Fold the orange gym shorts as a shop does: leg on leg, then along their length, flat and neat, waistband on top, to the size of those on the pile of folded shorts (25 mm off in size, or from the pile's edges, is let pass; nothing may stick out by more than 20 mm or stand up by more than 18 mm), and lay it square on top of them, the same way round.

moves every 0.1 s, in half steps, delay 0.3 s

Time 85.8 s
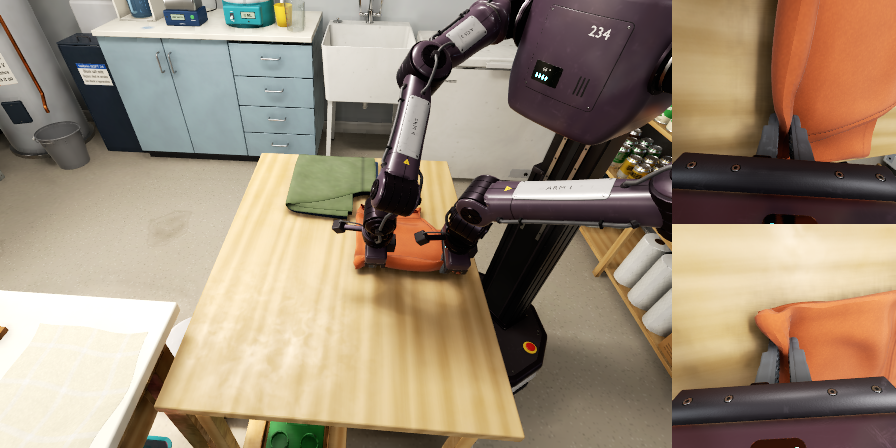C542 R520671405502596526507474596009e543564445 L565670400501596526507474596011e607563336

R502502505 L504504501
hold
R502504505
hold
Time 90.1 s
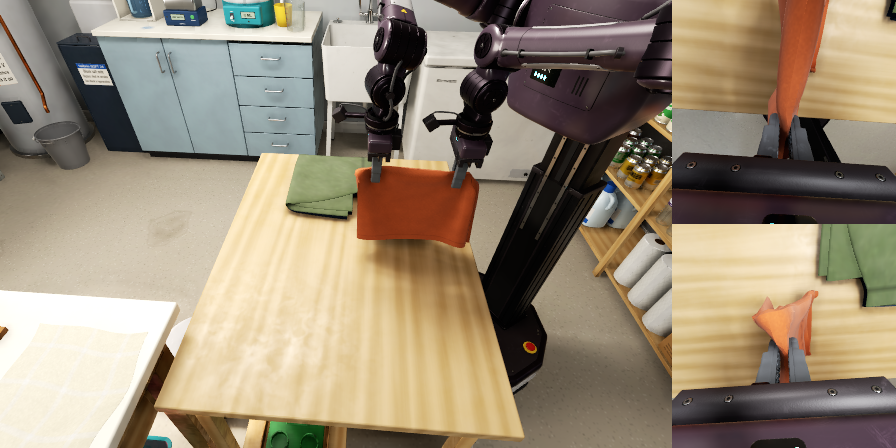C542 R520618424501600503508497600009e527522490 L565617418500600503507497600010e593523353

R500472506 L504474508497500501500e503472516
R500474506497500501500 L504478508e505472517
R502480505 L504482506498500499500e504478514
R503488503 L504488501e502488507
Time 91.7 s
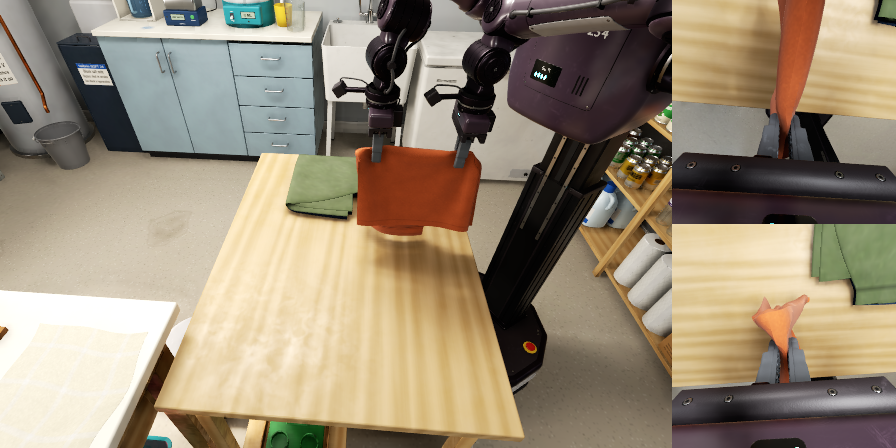C542 R520607427500600500508500600009e529517497 L565607422500600500507500600010e594513359

hold
hold
hold
hold
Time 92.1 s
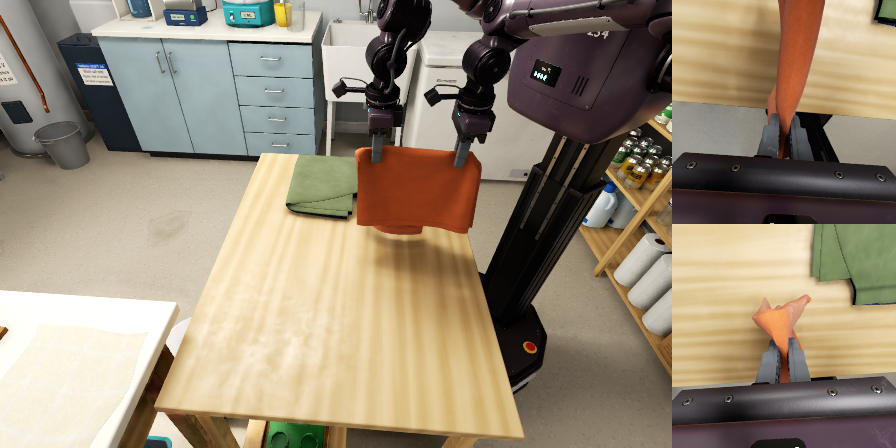C542 R520607427500600500508500600009e529517497 L565607422500600500507500600010e594513359

hold
hold
hold
hold
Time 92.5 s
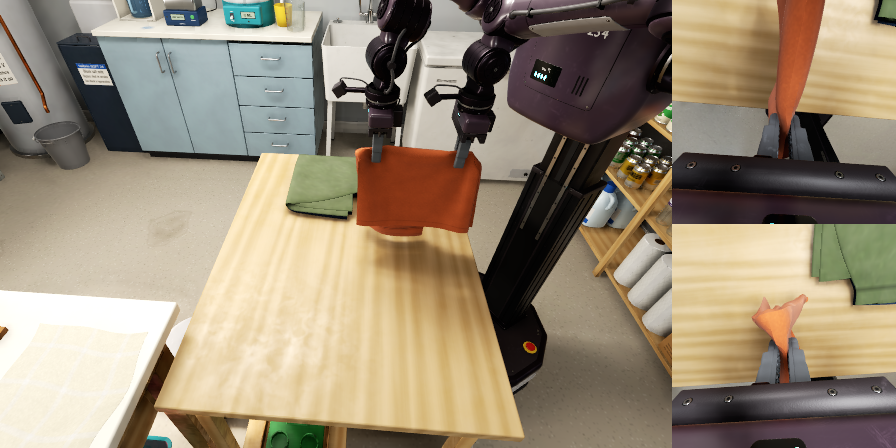C542 R520607427500600500508500600009e529517497 L565607422500600500507500600010e594513359

hold
hold
hold
hold
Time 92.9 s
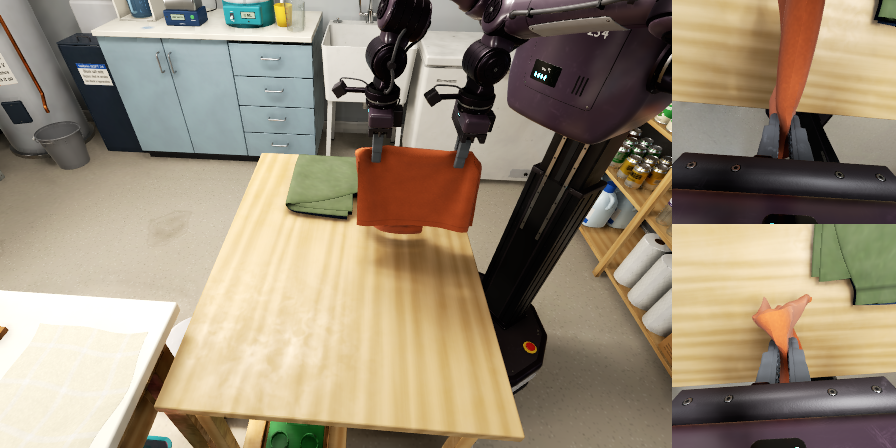C542 R520607427500600500508500600009e529517497 L565607422500600500507500600010e594513359

hold
hold
hold
hold
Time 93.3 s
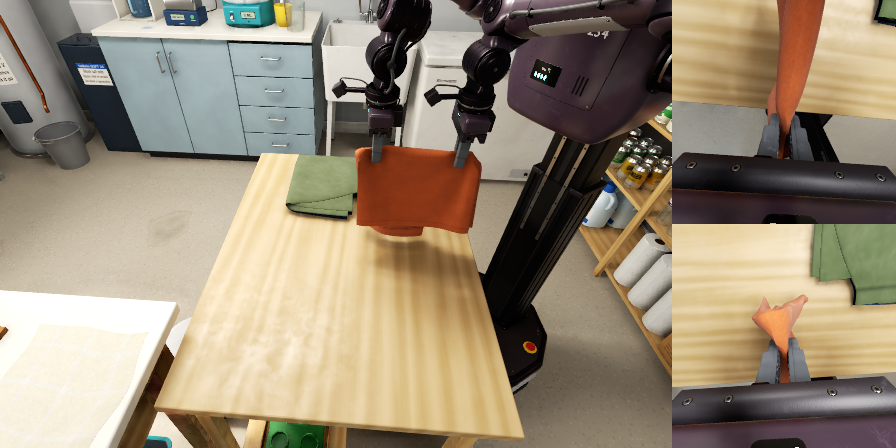C542 R520607427500600500508500600009e529517497 L565607422500600500507500600010e594513359

hold
hold
hold
hold
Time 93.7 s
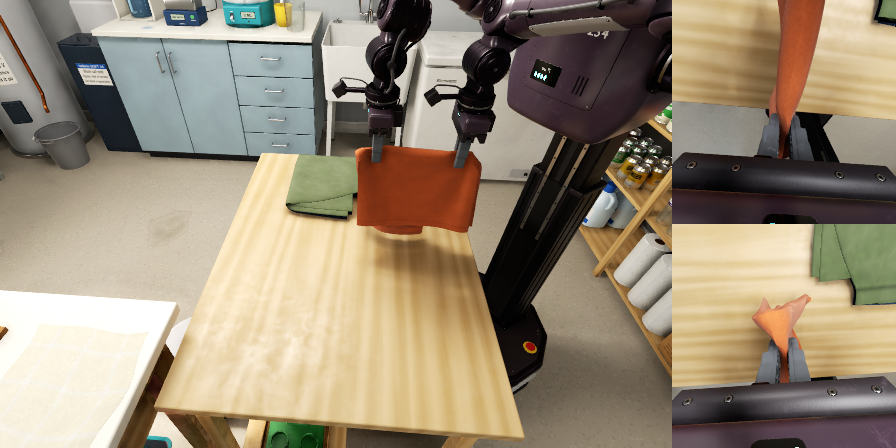C542 R520607427500600500508500600009e529517497 L565607422500600500507500600010e594513359

hold
hold
hold
R505498504500504500500 L506498500500504500500
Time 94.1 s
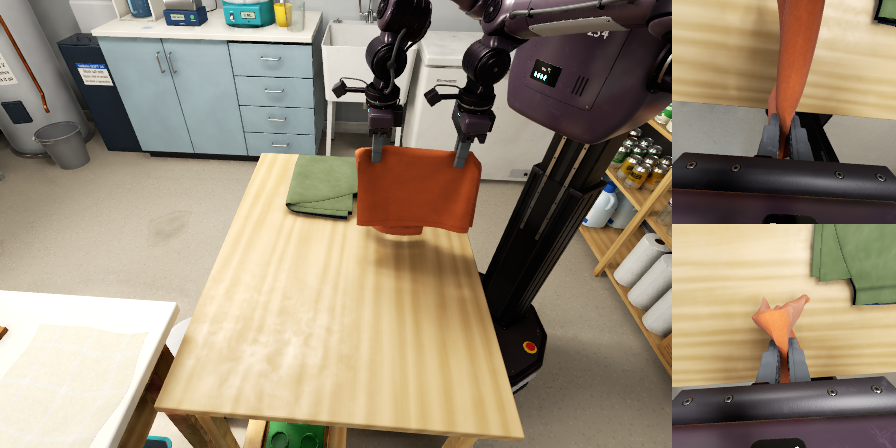C542 R520607427500600500508500600009e529517497 L565607422500600500507500600010e594513359

R507496509500508500500 L509498499500508500500
R510496514500510500500 L509498499500510500500
R512498515499510502500e504492512 L509498499500510500500
R511498517499512502500e507486511 L511498500500512500500
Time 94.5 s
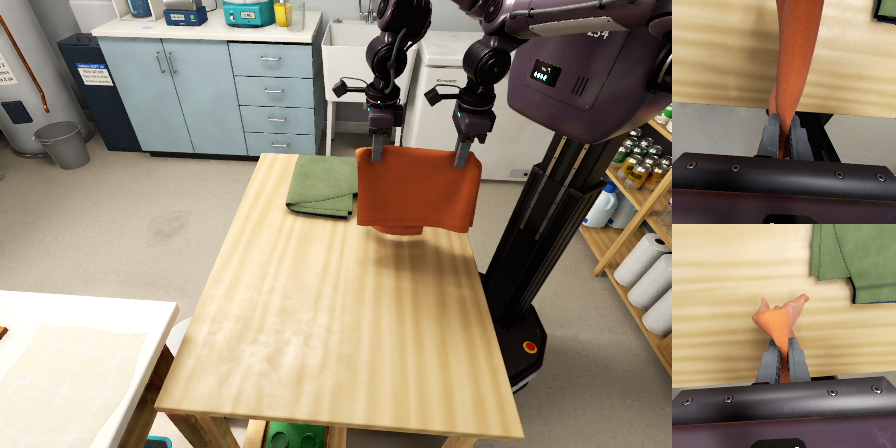C542 R520607428500600500510500600009e529517498 L565607422500600500509500600010e594513359

R512496519500514500500e506490513 L511498498500514500500
R516498520500516500500e505496517 L511498498500514500500
R516498520500516500500 L511498498500516500500
R517496523500516500500 L511498498500518500500
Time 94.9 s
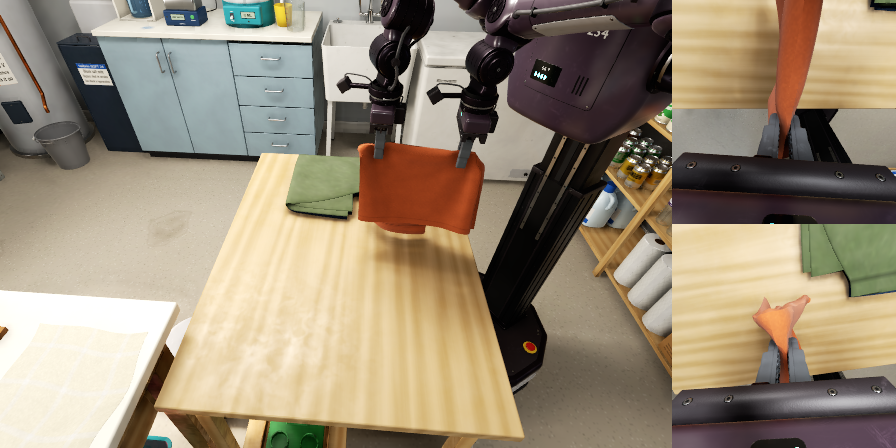C542 R522607431500600500518500598008e530515501 L566607422500600500518500598010e595513358

R519498524500518500500 L511498498501518498500
R519498524500518500500 L511500498501518498500
R519498526500518500500 L511500498500518500500
R520498526500520500500 L511498500500518500500
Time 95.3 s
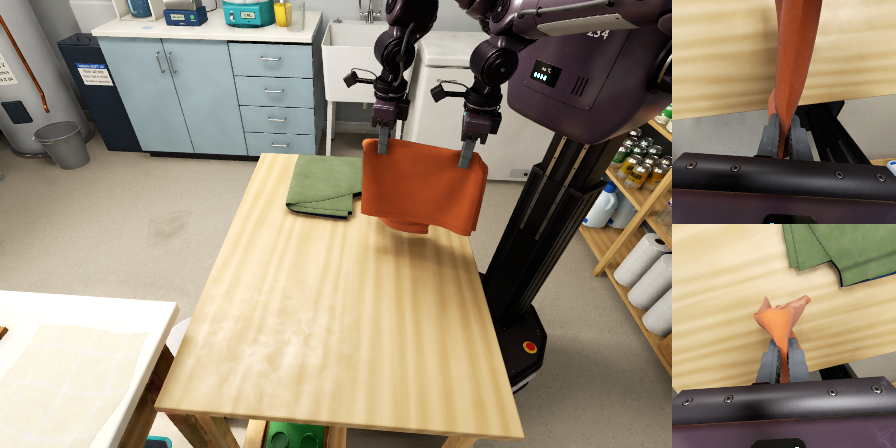C542 R525607435500600500528500596008e531515506 L568607421500600500529500596010e596512358

R523496525502520501500 L511498500500520500500
R523496525502520501500 L509498499500520500500
R523498525500520500500 L509498499500518500500e503490503
R523498525500520500500 L509498499500518500500
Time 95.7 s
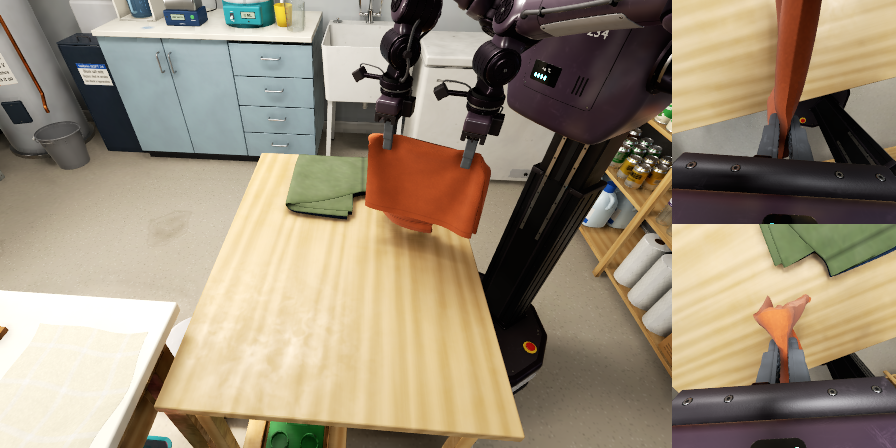C542 R529607442500600499544500590008e532517512 L569607421500600500544500590010e596512357

R523498525500520500500 L509498499500520500500
R524498523500518500500 L509500499500518500500
R522498521500518500500e511492517 L506500500500518500500
R521498520500518500500e514486514 L506498500500518500500
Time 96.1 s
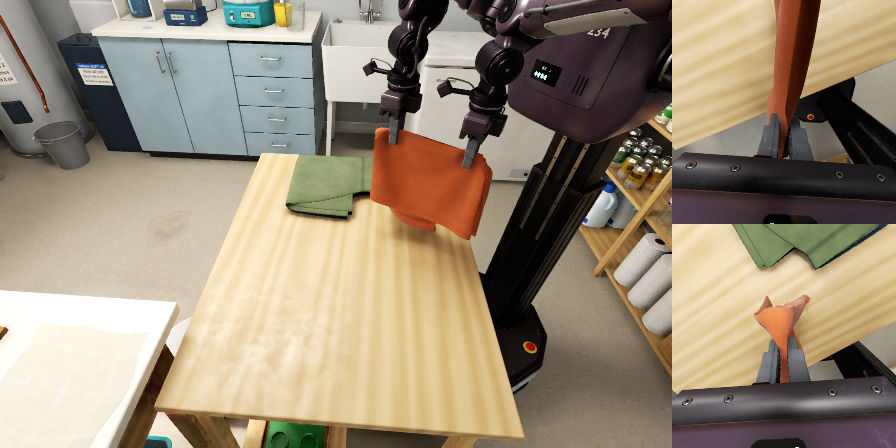C542 R533607447500600499555500583008e533518518 L570607421500600500555500584010e597510357

R521496518502516501500e508494513 L506498500500516500500
R521496518502514501500e506498513 L506498500500514500500
R519498517500514500500e507500515 L504498499500514500500
R518498515500514500500 L504498501500512500500
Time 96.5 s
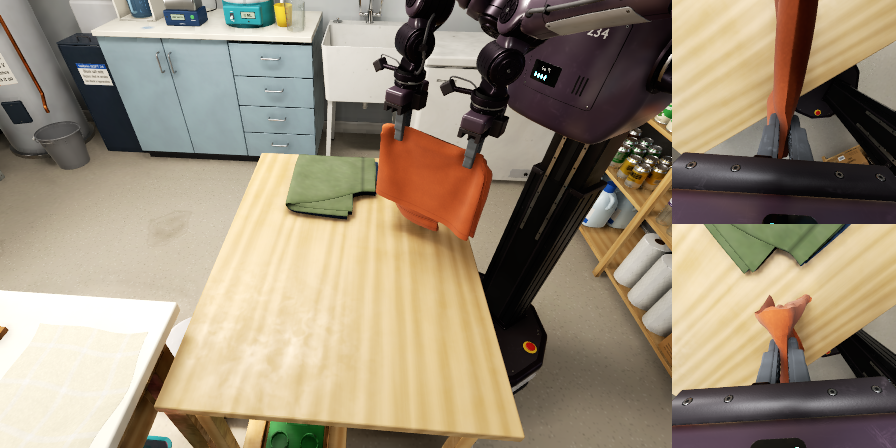C542 R538608452500600499567501574008e536517523 L571607422500600500568499574010e597510358

R517498512500512500500 L504498501500510500500
R515498512500510500500 L504498499499510502500
R514498509500508500500 L504498499499508502500
L504498499500504500500
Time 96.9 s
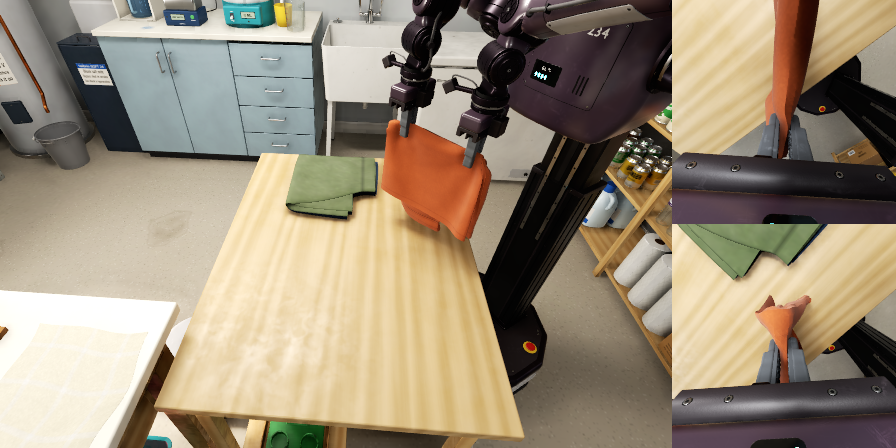C542 R541607456500600499575501566008e537518526 L572607422501600501574499567010e598509358

hold
hold
hold
hold
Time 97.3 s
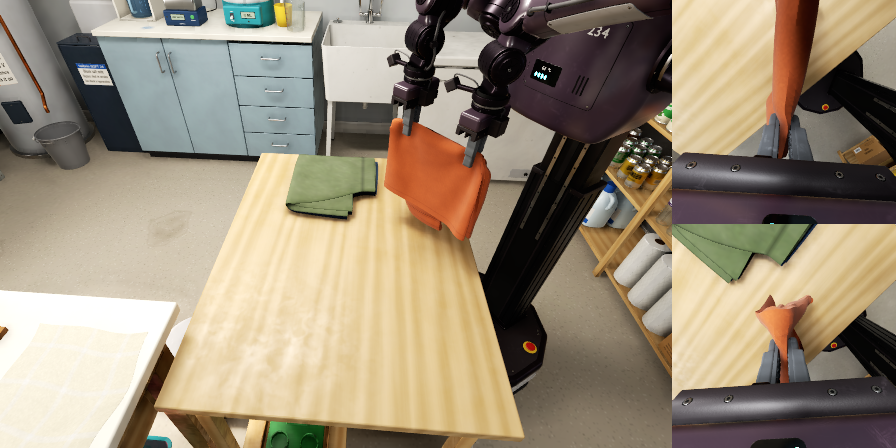C542 R543607457500600499578501563008e538519528 L572607422500600501578500563010e598509358

hold
B500500498
B502501491
B506502480
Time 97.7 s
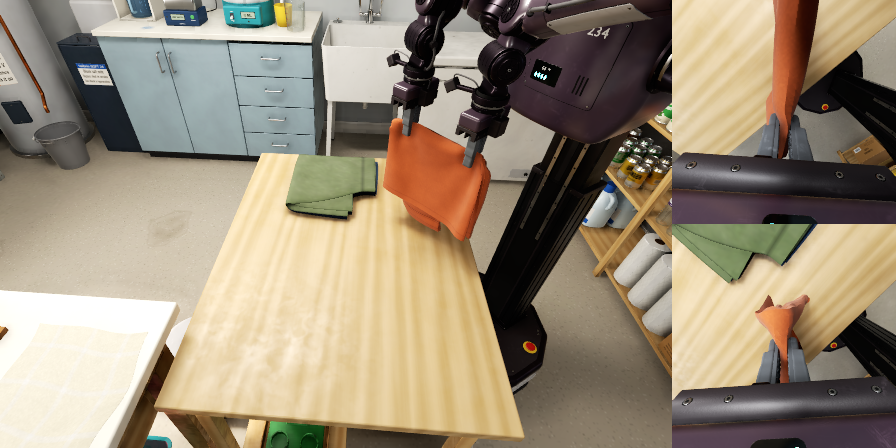C542 R543607457500600499578501563008e538519528 L572607422500600501578499563010e598509358

B510503469
B513503459
B516504449
B518505440
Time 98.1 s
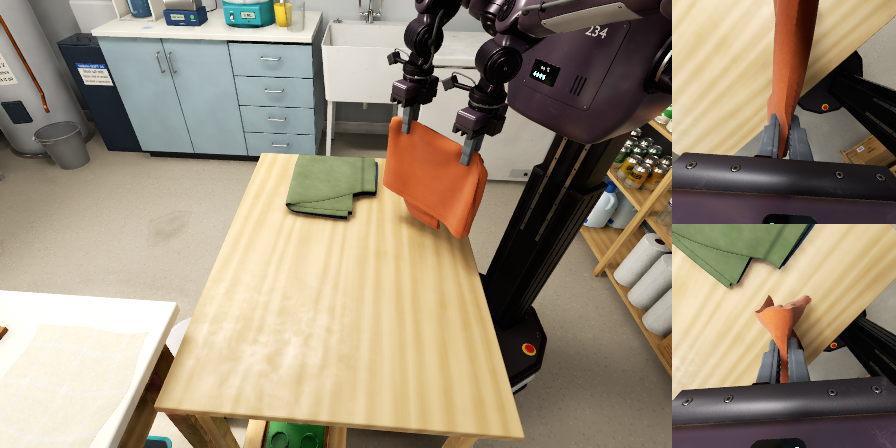C542 R543607460500600499580501560008e540519530 L570607424500600501580500560010e594509359

B520505433
B521505429
B522505426
B523506424
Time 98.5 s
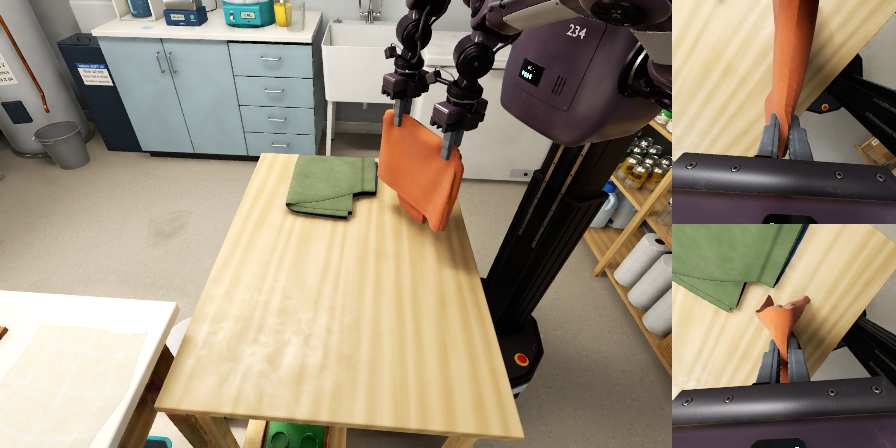C542 R539608471500600499589500546008e548519540 L560608431501600501589499546010e575509362

B523506424
B522505426
L504498497 B521505430
B519505436
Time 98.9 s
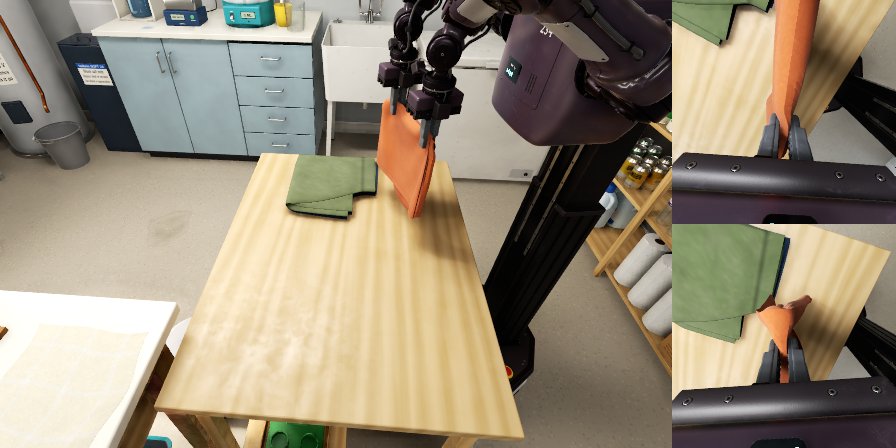C542 R539607487500600499597501524008e562519552 L550607443501600500597499524009e549509373

B517504444
B514504452
B511503462
B508502472
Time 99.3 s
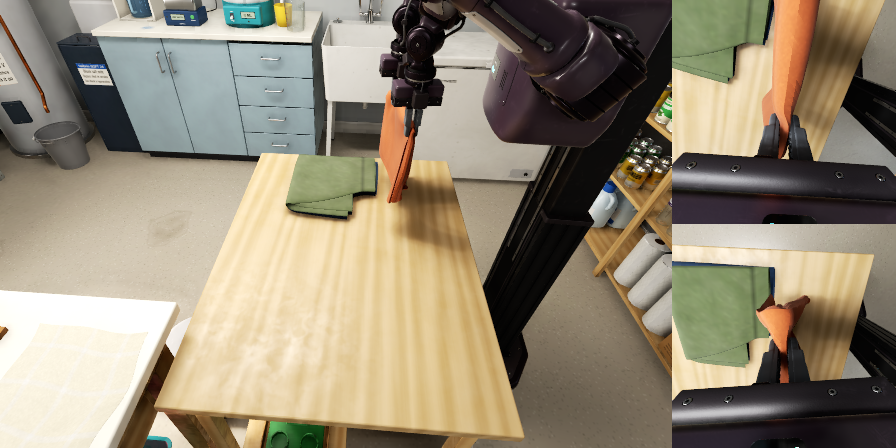C542 R541608500500600499600501505008e579519561 L544607455501600500600499505009e527509388

B505502484
hold
hold
hold
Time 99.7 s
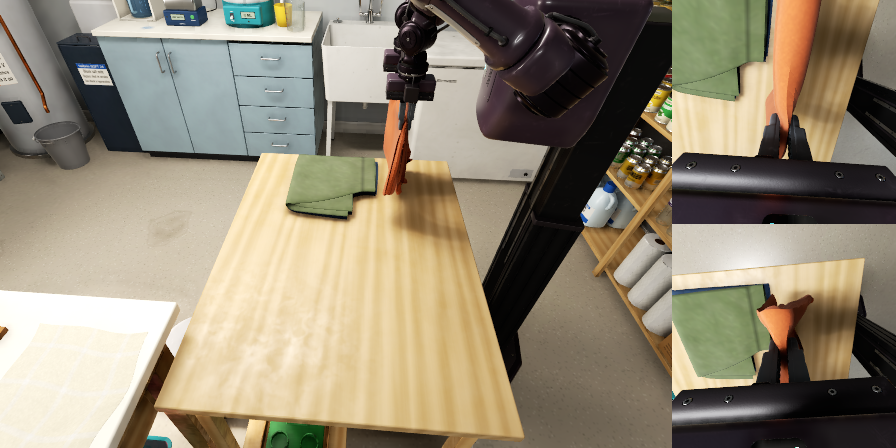C542 R544607509499600499600501493008e589519564 L541607464501600500600499493008e516509399

hold
hold
hold
hold
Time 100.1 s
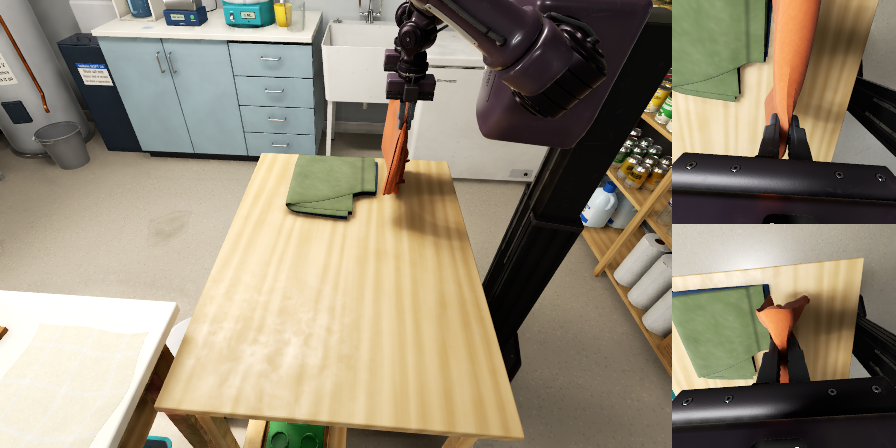C542 R544607509499600500600501492008e589519564 L541607464500600500600500492008e515509400

hold
hold
R503498497
hold
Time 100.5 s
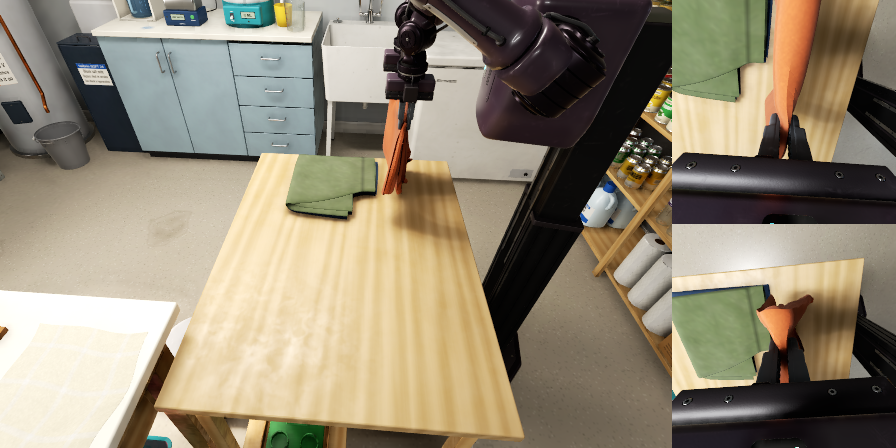C542 R544608509499600499600501492008e589519564 L541607464501600500600499492008e515509400

hold
hold
hold
hold
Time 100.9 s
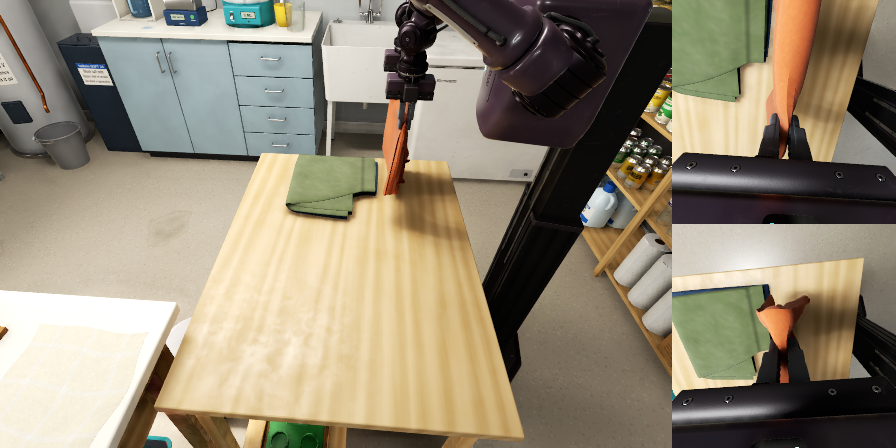C542 R544608509499600500600501492008e589519564 L541607464501600500600499492008e515509400

hold
hold
hold
hold
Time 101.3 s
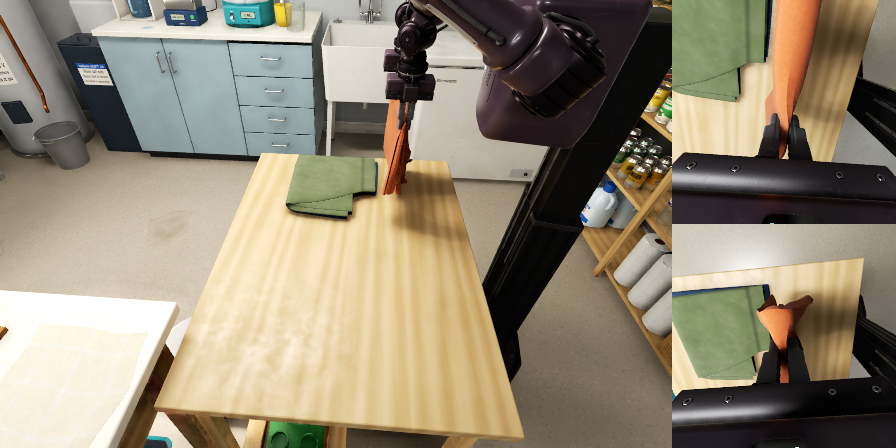C542 R544608509499600500600501492008e589519564 L541607464501600500600499492008e515509400

hold
hold
hold
hold
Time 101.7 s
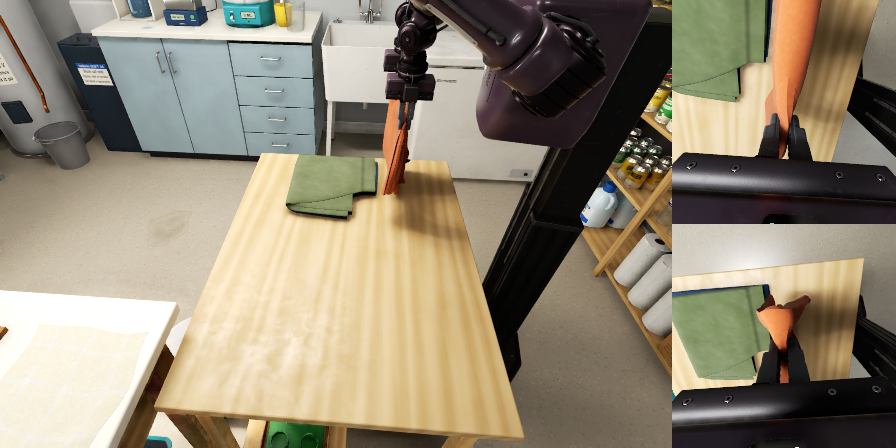C542 R544608509499600500600501492008e589519564 L541607464501600500600499492008e515509400

hold
R495500498 L495500498
R488502499502500499500 L488502497
R486502498 L483504497
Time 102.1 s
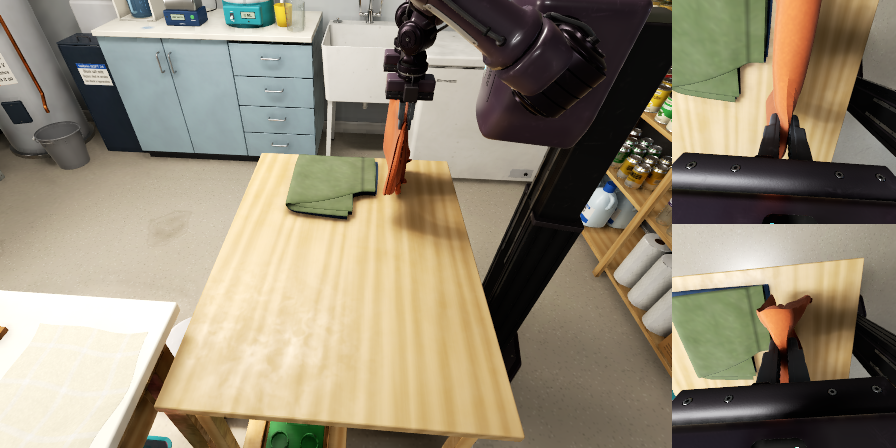C542 R544608509499600500600501492008e589519564 L541607464501600500600499492008e515509400

R483504497 L481504497
R481504497 L481506497
R480504500 L481506497
R479508498 L479508496
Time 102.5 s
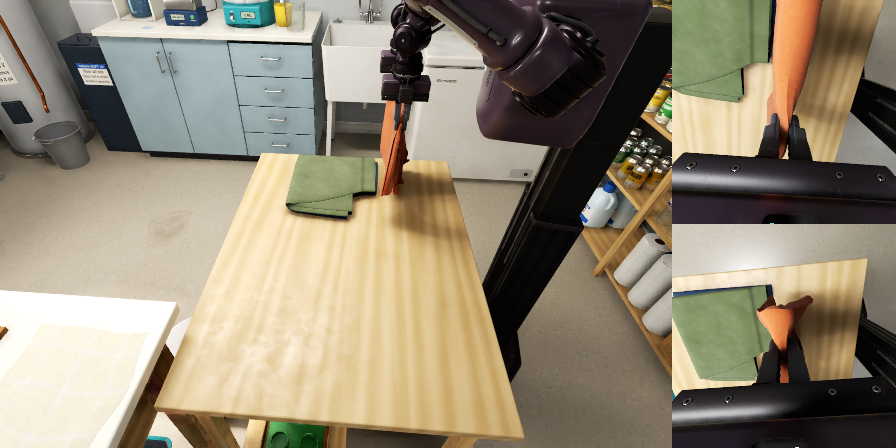C542 R541608509500600500600500492008e587518563 L538608464501600500600499492008e515509399

R478510499 L477510497
R477510497 L477512497
R475512498500500500500 L477514497
R475516498 L475516498
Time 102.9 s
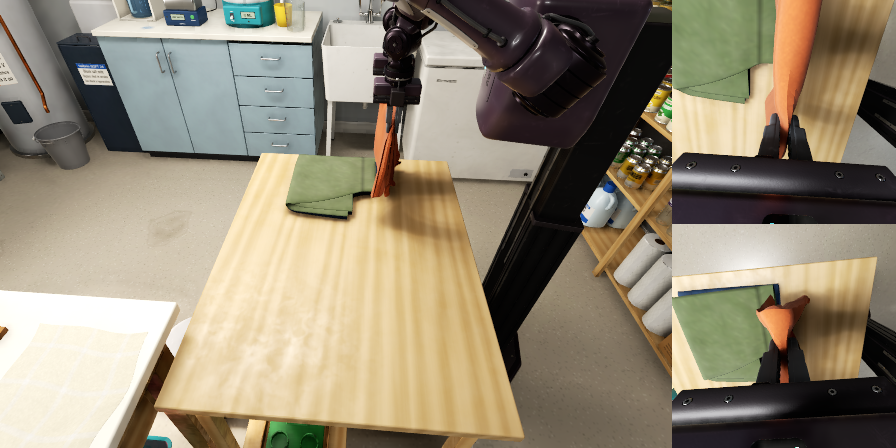C542 R536610509500600500600500492008e583518562 L533610464501600500600499492008e514510398

R475518498 L475516498501500502500
R476518500 L474520496
R476520500e475502487 L475520498e497508508
R473522499 L475522498
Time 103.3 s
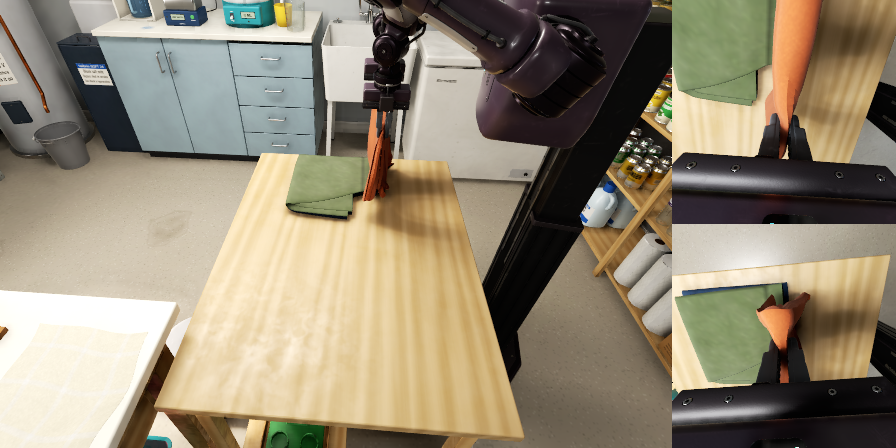C542 R530614509500600500600500493008e578519560 L527614464501600500600499492008e513512398

R474522501 L473524499
R473522499 L473524499
R471524500 L471524500
R471524500 L471524500
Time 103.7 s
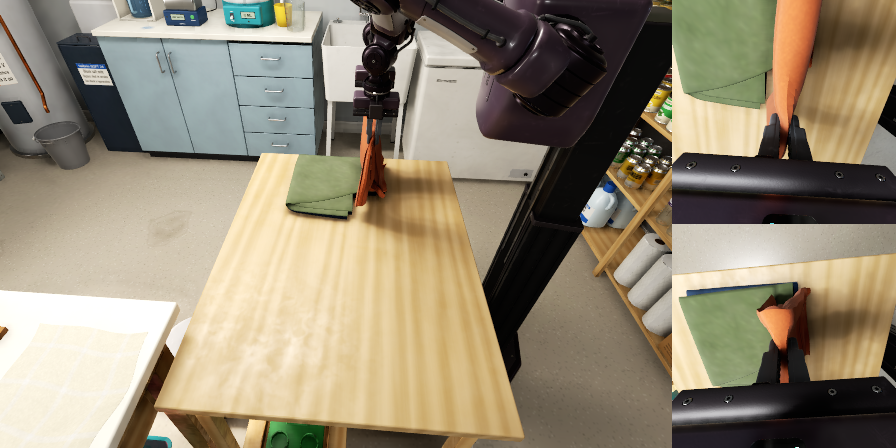C542 R524619510500600500600500493008e573520557 L521619465500600500600500492008e512514398

R471524500 L471526500
R471524500 L471526498
R472526502 L471526498
R471526500 L471526500
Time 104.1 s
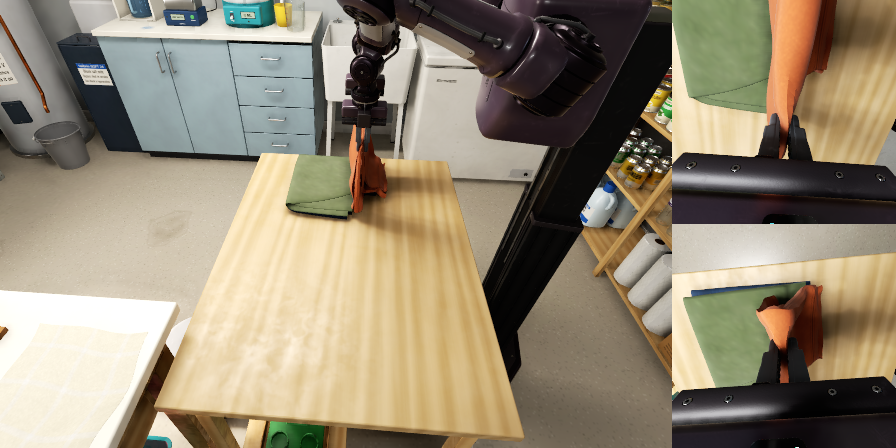C542 R517625510500600500600500493008e567523555 L514625465500600500600500492008e510518400

R471526500 L471526500
R471526500 L471526500e499516518
R472526502e472512477 L471526500
R472524502 L471526500
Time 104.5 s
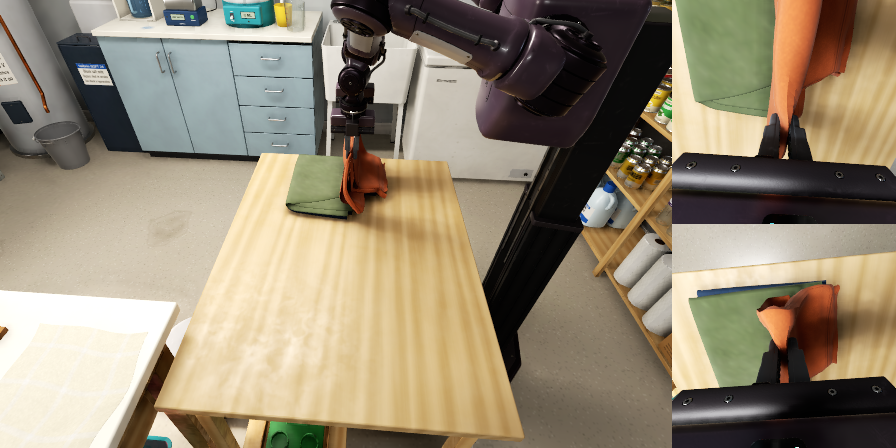C542 R510631511500600500600500493008e562526552 L507631466500600500600500492008e509522401

R471524500 L471526500
R471526500 L471526500
R471526500 L471526500
R472526502 L473526499
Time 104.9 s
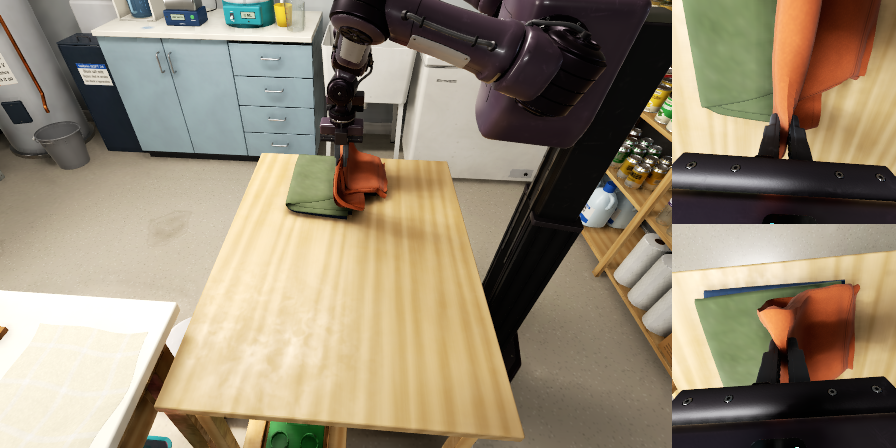C542 R504638511500600500600500493008e557529548 L500638466500600500600500492008e509526403

R474524501e480538485 L473524499
R474522501 L473524499
R474524501 L474524501e497540512
R474522501 L474522501e496536506
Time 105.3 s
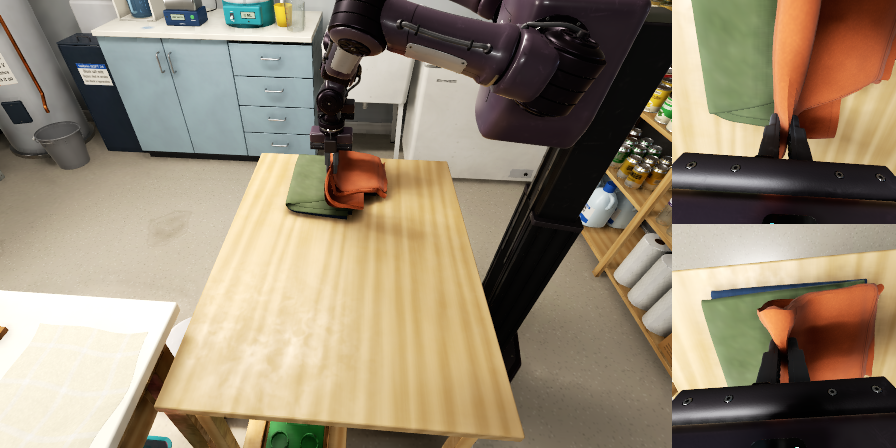C542 R497644512500600500600500493008e552533544 L493644467500600500600500492008e508531406

R476522500 L475522498e499536507
R476520500 L475522498e500538511
R477520502 L478520499e500534511
R476516500e483528477 L478518499
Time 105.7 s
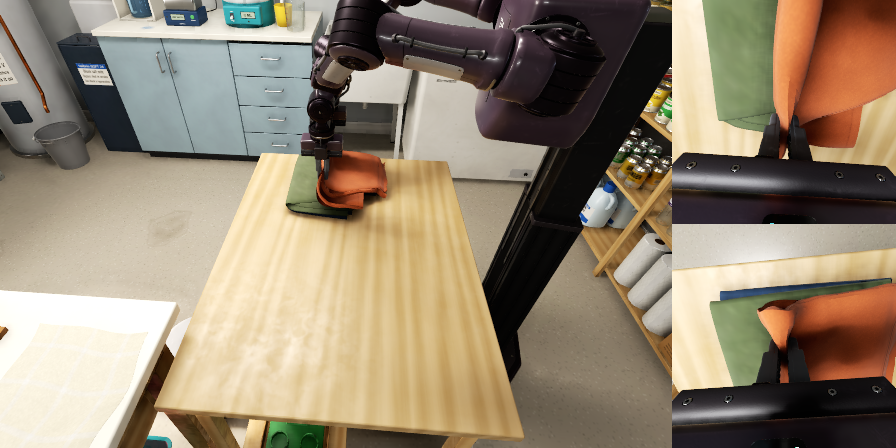C542 R491650512500600500600500493008e548539541 L487650467500600500600500492008e507537407

R478518501e486538480 L478518499
R478516501 L478514501
R480514500 L480514500
R480510500 L479512498e504530514
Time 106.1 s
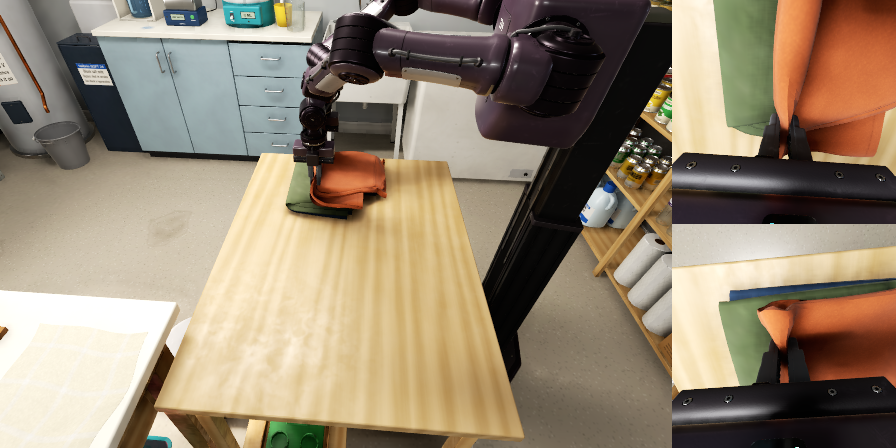C542 R485654512500600500600500493008e545544536 L481654467500600500600500492008e507543409

R482510499 L482512499e506532513
R483510501 L483510497
R484508498 L484508498
R487506499 L485506500
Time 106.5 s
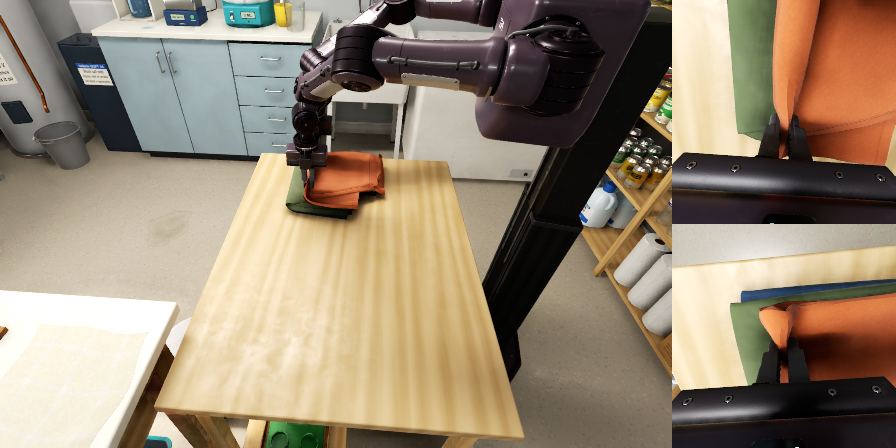C542 R480658513500600500600500493008e542549532 L477658468501600500600500492008e508548411

R489506500 L488506499
R493502499 L492504497
hold
hold
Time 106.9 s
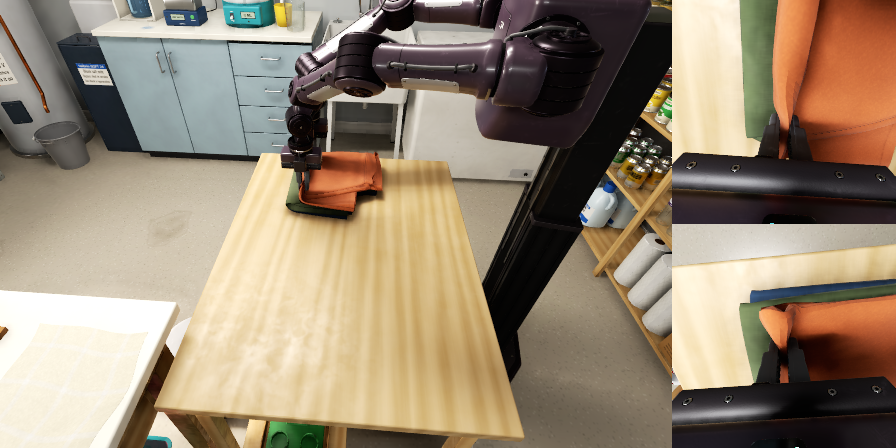C542 R476660513500600500600500493008e540551528 L473660468501600500600499492009e509551414

hold
R499498503 L499500498499500503500
R497498503 L498500501
R497500503 L496500502e506518513
R496500506501500502510 L495500502498500501509e511522515
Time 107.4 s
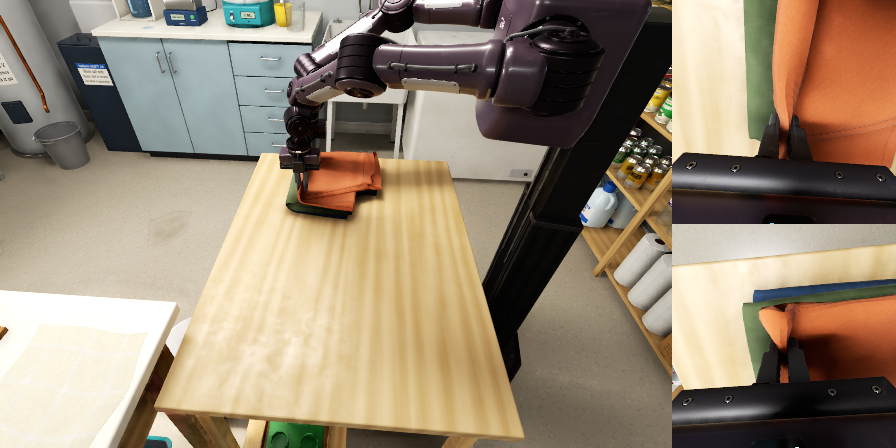C542 R476660513500600500600500493008e540552526 L472660468500600500600500492009e510552414

R495500504 L496502502
R495498502500502500524 L496500500501500502523
R493498499 L493498499
R494498496500500500519 L493498499501500502524
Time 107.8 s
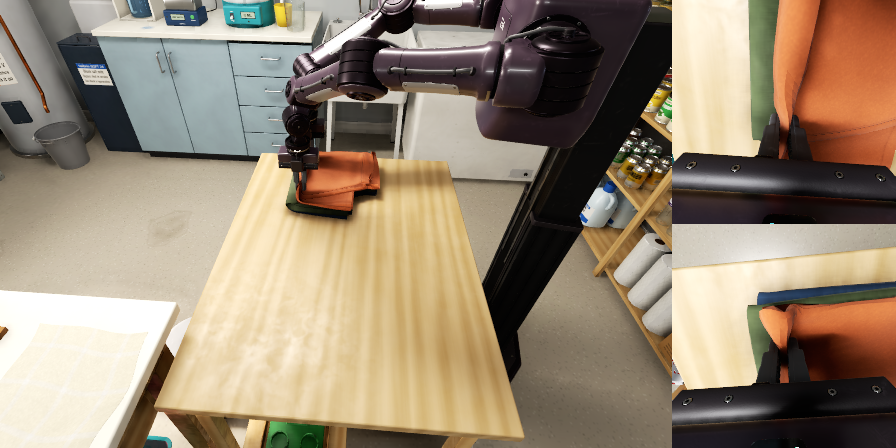C542 R474660514500600500600500493008e539553526 L471660469500600499600500493009e511554416

R495498498 L493498499
R493496499501500502512 L491498500500500500513
R490496498 L490496498
R489496500500500500510 L490494498500500500510
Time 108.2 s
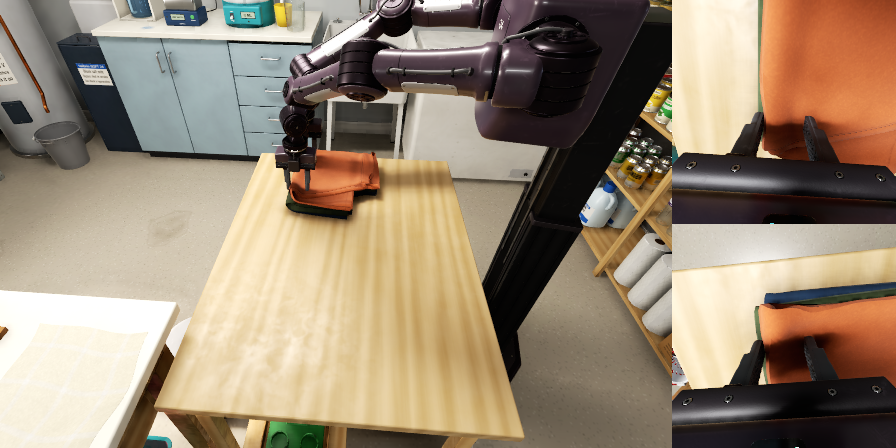C542 R472661515500600500600500492045e539554523 L469660469499600500600501493045e511555417

R491494500 L492494497
R493492499 L492494497
R497490499 L494490496
R500486500 L498484496
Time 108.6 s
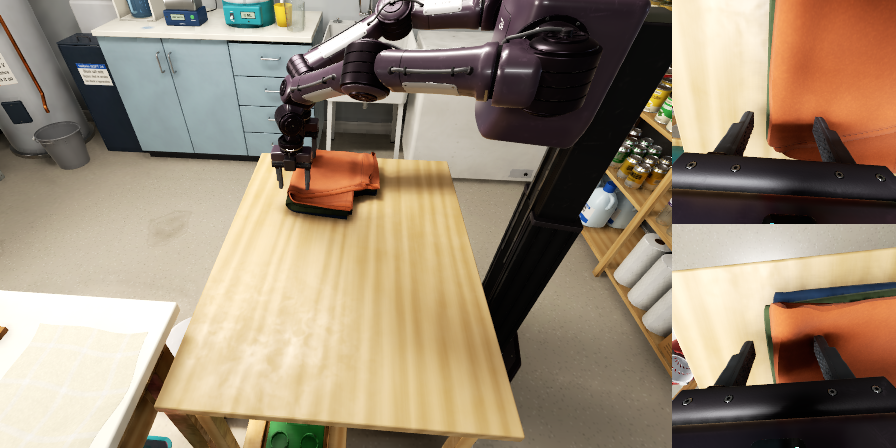C542 R469660515500600500600500492067e537555519 L466660470499600499600500493068e512556420

R502476499 L501474497
R505466498502500499503 L505466496
R511456500 L511460495
R516450497 L513452494
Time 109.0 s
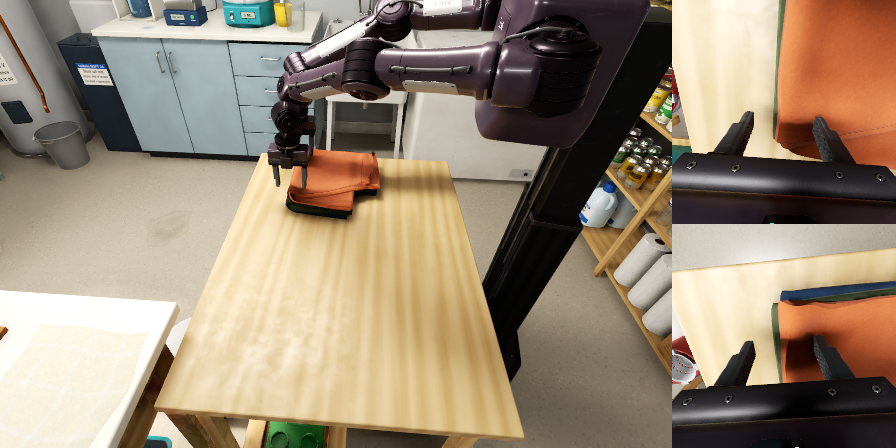C542 R467658515500600500600500492067e537555517 L464658470499600499600501493068e513556421

R523446496 L520446495
R527446497 L526446495
R530448498 L532450494
R534454498500500500500 L532454494
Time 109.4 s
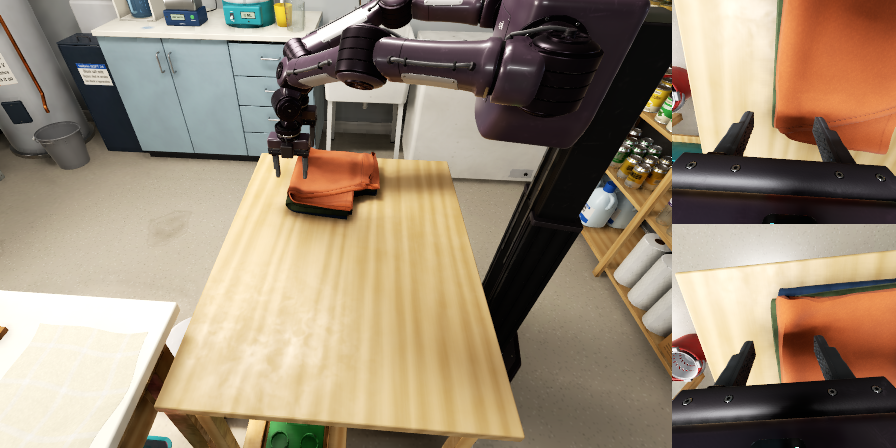C542 R468650515500600501600500492067e538549522 L465650470499600499600501493068e511549417

R535464495 L533464496
R533474496 L533474496
R521486497 L523486496
hold
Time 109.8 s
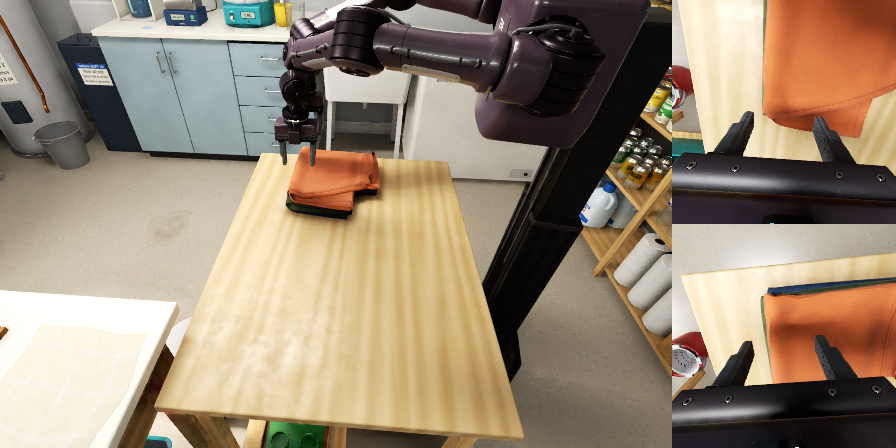C542 R475638514499600501600501492070e542540531 L471638469499600500600501493068e508541410

hold
hold
hold
L503498497
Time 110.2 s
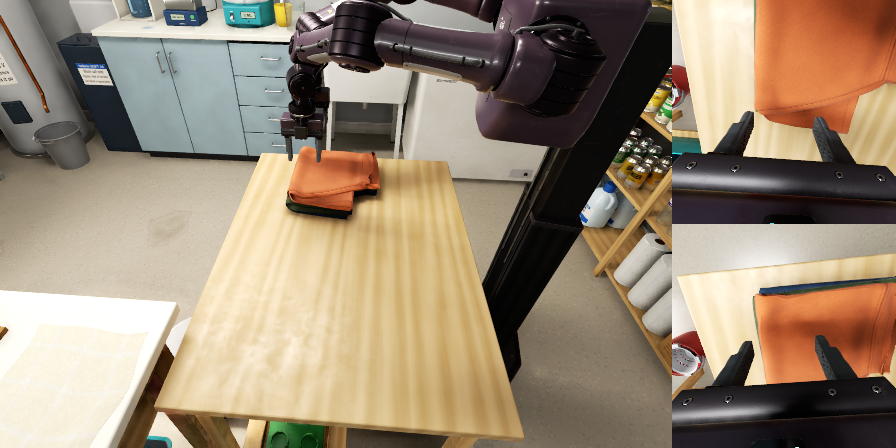C542 R478635514500600501600500492070e545537535 L475635469499600499600501493068e507538407

R503496497 L504498494
hold
R503498497 L502498495
hold
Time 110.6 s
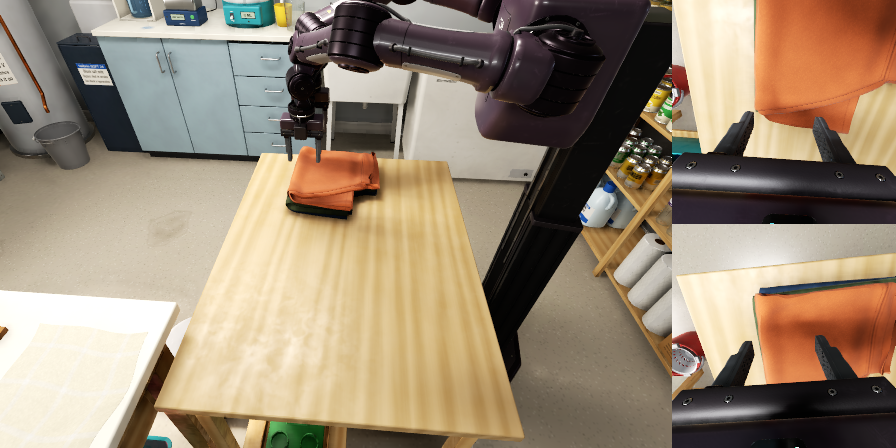C542 R478636514500600501600500492070e544537535 L475635469499600499600501493068e507538407

hold
hold
R517498499500500500495 L516500502500500500495
R530500499500500500488 L528500505500500500488
R538500501 L538502507
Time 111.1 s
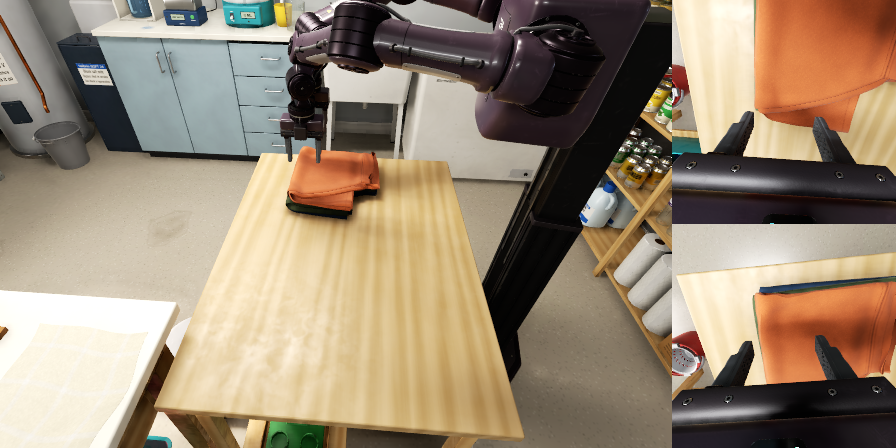C542 R478635514500600501600500492070e544537535 L475635468499600499600501493068e507538407

R542502501500500500478 L544502509500500500479
R547504503 L550504508
R552506503500500500488 L551506510500500500488
R554508502 L553508511
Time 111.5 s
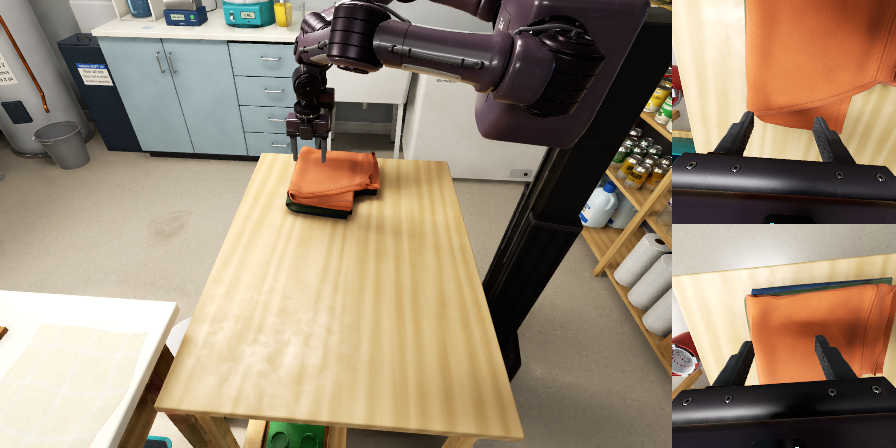C542 R483636514500600501600500492063e547536539 L480636470499600499600501493063e507538406

R554510502500500500489 L554510513502500499489
R554512502 L554514513
R552514503500500500488 L553516511500500500489
R550518504 L551518510
